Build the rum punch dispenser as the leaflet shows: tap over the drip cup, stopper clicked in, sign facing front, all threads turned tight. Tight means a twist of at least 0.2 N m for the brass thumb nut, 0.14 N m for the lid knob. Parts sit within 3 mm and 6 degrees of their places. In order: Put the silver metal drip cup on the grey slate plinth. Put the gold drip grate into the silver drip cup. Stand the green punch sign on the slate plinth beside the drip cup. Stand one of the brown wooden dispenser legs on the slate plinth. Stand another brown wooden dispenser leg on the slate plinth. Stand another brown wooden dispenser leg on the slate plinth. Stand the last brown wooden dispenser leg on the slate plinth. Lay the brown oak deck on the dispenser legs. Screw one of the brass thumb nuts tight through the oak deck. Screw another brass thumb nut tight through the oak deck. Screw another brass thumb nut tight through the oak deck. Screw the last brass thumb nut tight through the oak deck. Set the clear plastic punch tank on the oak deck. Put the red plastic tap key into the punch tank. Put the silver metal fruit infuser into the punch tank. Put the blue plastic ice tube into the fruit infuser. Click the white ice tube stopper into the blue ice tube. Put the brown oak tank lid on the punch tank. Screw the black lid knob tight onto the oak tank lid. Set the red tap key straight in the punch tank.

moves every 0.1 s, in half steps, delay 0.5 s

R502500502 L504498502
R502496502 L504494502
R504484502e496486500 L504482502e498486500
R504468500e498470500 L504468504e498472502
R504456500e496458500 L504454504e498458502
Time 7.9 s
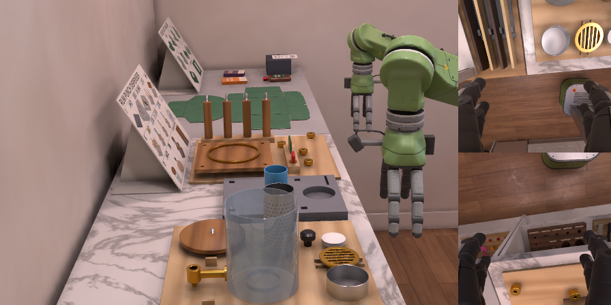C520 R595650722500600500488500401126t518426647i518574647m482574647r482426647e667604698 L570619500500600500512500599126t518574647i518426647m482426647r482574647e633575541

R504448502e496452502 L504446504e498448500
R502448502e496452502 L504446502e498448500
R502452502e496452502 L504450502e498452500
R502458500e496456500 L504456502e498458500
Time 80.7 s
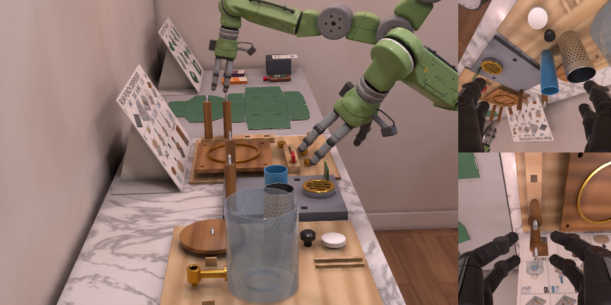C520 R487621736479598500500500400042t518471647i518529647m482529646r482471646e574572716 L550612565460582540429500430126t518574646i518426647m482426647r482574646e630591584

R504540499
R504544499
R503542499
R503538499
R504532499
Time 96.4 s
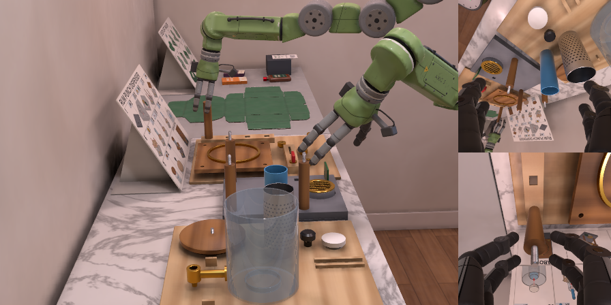C520 R472638736479598500500500400036t518475647i518527647m482526647r482474647e561569718 L550611565460582540429500430126t518574646i518426647m482426647r482574646e630590584

Rt500517492i500476489m500482491r500518491
Rt500518492i500475489m500487494r500513494
R504492499t500518493
R504486499e498496499
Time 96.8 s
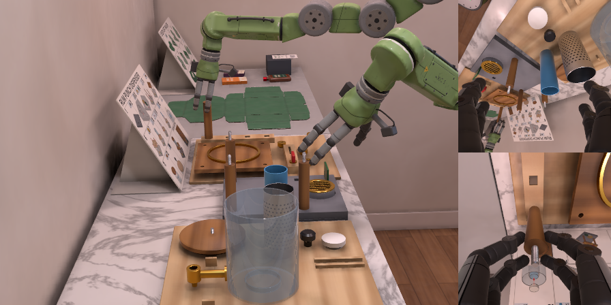C520 R472638736479598500500500400022t518482647i518519647m482513645r482487645e561569718 L550612565460582540429500430126t518574646i518426647m482426647r482574646e630590584

R504478499e496500499
R504472499e496500499
R503468497e498492499
R503468497501500498500e496486499
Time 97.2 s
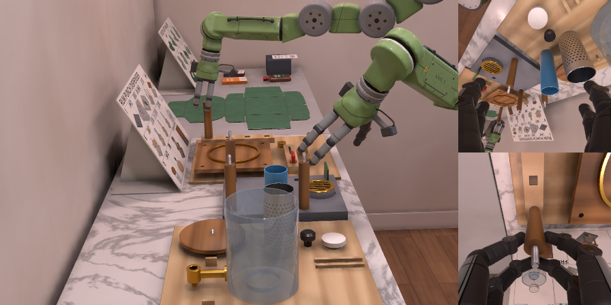C520 R472637736479598500500500400020t518483646i518519646m482505642r482494642e561569718 L550612565460582540429500430126t518574646i518426647m482426647r482574646e630590584

R504474499
R504484499
hold
hold
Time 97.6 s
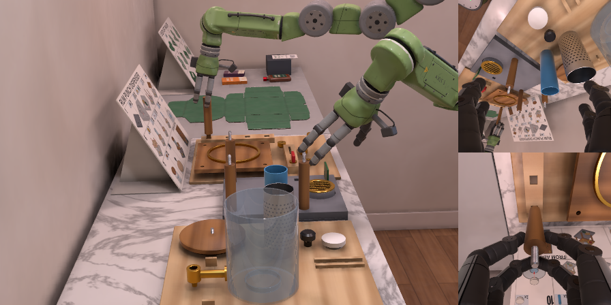C520 R472632736479598500500500400020t518483646i518519646m482505642r482494642e561569718 L550612565460582540429500430126t518574646i518426647m482426647r482574646e630590584

hold
R509494493
R515490482
R527484467
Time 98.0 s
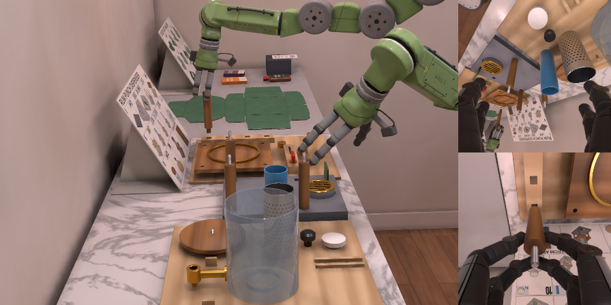C520 R472629736480598500500500400020t518483646i518519646m482505642r482494642e561568718 L550612565460582540429500430126t518574646i518426647m482426647r482574646e630590584

R537478452
R552474434
R561472418500500500500
R567476409
R568480405
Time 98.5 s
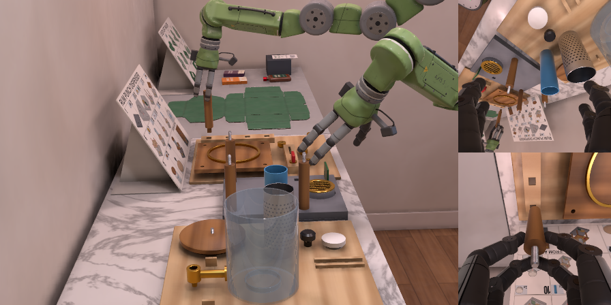C520 R474628734480598500500501400020t518483646i518519646m482505642r482494642e564570715 L549612565460582540429500430126t518574646i518426647m482426647r482574646e630590584

R569484404e554526456 Le496498499
R569488404
R569496404
R571500402
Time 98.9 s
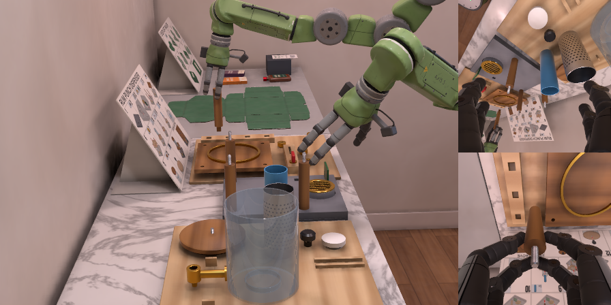C520 R484622719478598501500501400020t518483646i518519646m482505642r482494642e575577707 L550612565460582540429500430126t518574646i518426647m482426647r482574646e630590584

R571504402
R571508402
R569514404
R568518405500500500500
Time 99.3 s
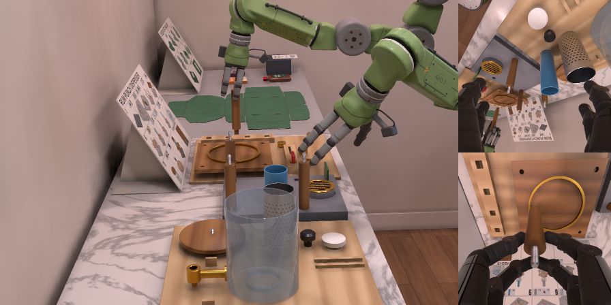C520 R499619698478598501500501400020t518483646i518519646m482505642r482494642e588582698 L550612564460582541429500430126t518574646i518426647m482426647r482574646e630590584

R567524409
R563528412
R555526424
R546524436
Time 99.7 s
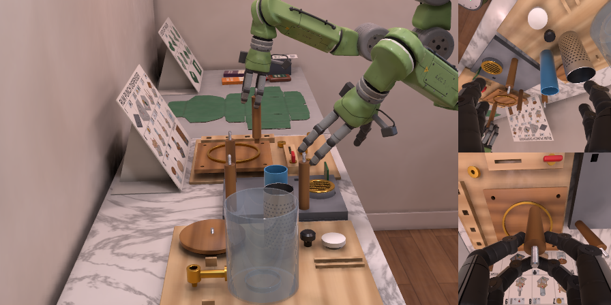C520 R515621675478598501500501400020t518483646i518519646m482505642r482494642e600585691 L550612564460582541429500430126t518574646i518426647m482426647r482574646e630590584

R537522450
R531518462
R521512476
R514506486498498499500
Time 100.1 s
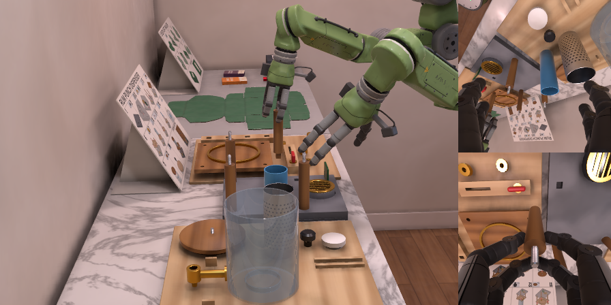C520 R527626658478597502500502400020t518483646i518519646m482505642r482494642e609587687 L550612564460582541429500430126t518574646i518426647m482426647r482574646e630590584

hold
hold
hold
hold
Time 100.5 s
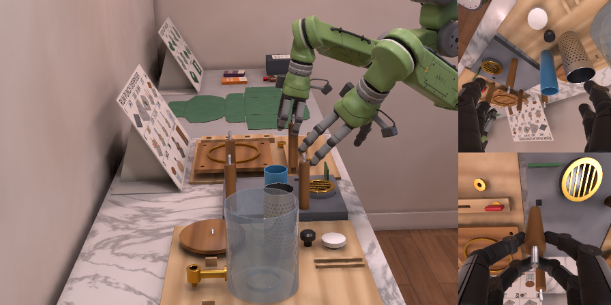C520 R534631647478598502500501400020t518483646i518519646m482505642r482494642e612589685 L550612564460582541429500430126t518574646i518426647m482426647r482574646e630590584

hold
R501498504
hold
hold
hold
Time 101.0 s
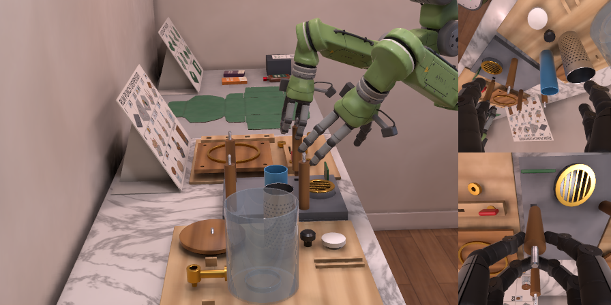C520 R535631646478598501501501400020t518483646i518519646m482505642r482494642e612589685 L550612564460582541429500430126t518574646i518426647m482426647r482574646e630590584

R503506503
R502514505
R502518505
R503520503
R503522503
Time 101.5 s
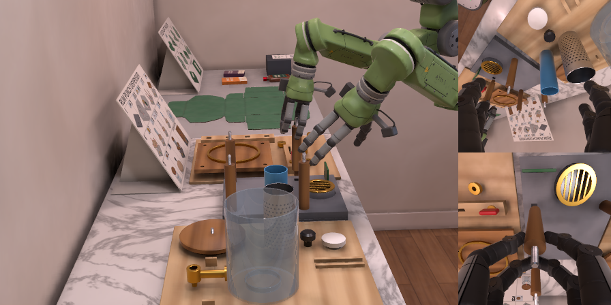C520 R535631646478598501501501400020t518483646i518519646m482505642r482494642e612589685 L550612564460582541429500430126t518574646i518426647m482426647r482574646e630590584

R501520503
R501516503
R502512501
hold
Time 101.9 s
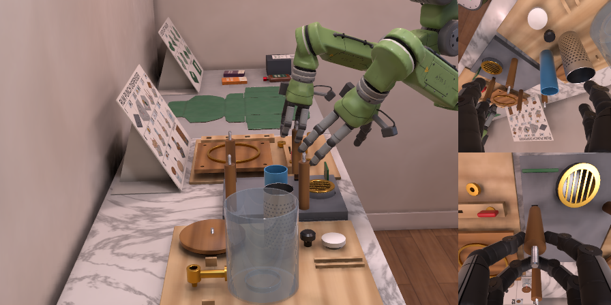C520 R535636647479598501501501400020t518483646i518519646m482505642r482494642e613591685 L550612564460582541429500430126t518574646i518426647m482426647r482574646e630590584

hold
hold
R501502503t500509497i500487496m500494498r500506498
Rt501500500i500499500m500499500r500501500
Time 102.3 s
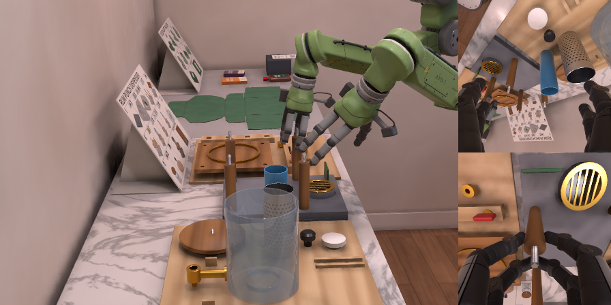C520 R535639647478598501501501400020t518483646i518519646m482505642r482494642e613592686 L550612564460582541429500430126t518574646i518426647m482426647r482574646e630590584

Rt500499500i500501500m500501500r500499500e495512496 Le498498499
Rt500499500i500501500m500501500r500499500
Rt500498500i500502500m500502500r500498500
Rt500498500i500502500m500503500r500498500
R503492503t500491500i500508500m500514502r500486502
R504480501t500487500i500513500m500521503r500479503
